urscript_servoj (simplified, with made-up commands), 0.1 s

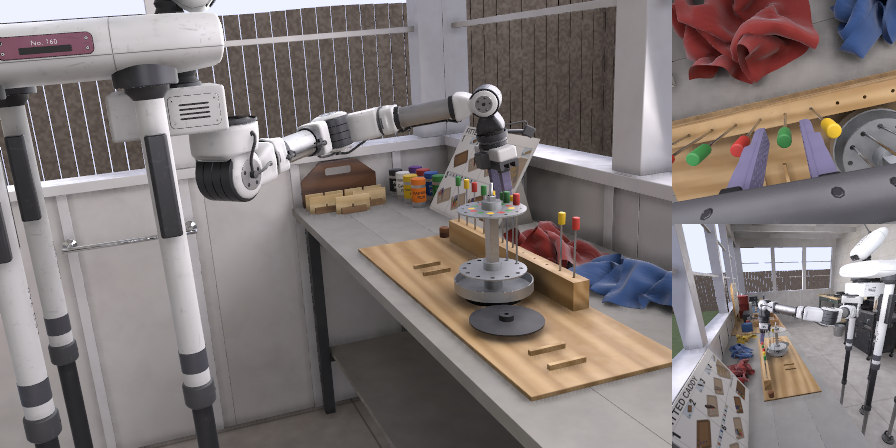R joints -44 94 83 81 93 90 -37, 865 36 1026, 17 0 -98, -1 -100 0, 34. Torso joints 686. Base. Camera 111 -1238 1376, 25 93 -26, 96 -28 -8
servoj([-0.7719, 1.6390, 1.4422, 1.4186, 1.6259, 1.5665, -0.6379])
rq_move(177)
set_torso([0.686])
set_base([0.000, 0.000, 0.0000])

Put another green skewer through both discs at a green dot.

rq_move(237)
set_base([0.000, 0.000, -0.0001])
